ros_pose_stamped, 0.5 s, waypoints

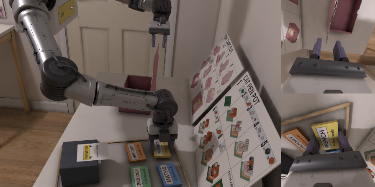R 547 -456 831, 0 0 -100, 98 21 0, 54. L 498 31 1017, 1 -44 -90, -100 4 -2, 36. Base. Camera 547 -1199 1473, -9 86 -51, 99 12 3
right_pose: {position: {x: 0.5472, y: -0.4564, z: 0.8307}, orientation: {x: 0.630, y: 0.777, z: -0.001, w: 0.000}}
right_gripper: {position: 0.0544}
left_pose: {position: {x: 0.4980, y: 0.0311, z: 1.0172}, orientation: {x: 0.675, y: -0.703, z: 0.164, w: 0.153}}
left_gripper: {position: 0.0363}
base: {forward: 0.0000, left: 0.0000, turn_left: 0.000}

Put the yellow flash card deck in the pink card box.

right_pose: {position: {x: 0.5127, y: -0.4110, z: 0.8949}, orientation: {x: 0.654, y: 0.756, z: 0.000, w: -0.001}}
right_gripper: {position: 0.0519}
left_pose: {position: {x: 0.4982, y: 0.0306, z: 1.0173}, orientation: {x: 0.675, y: -0.703, z: 0.164, w: 0.153}}
base: {forward: -0.0002, left: 0.0000, turn_left: 0.000}
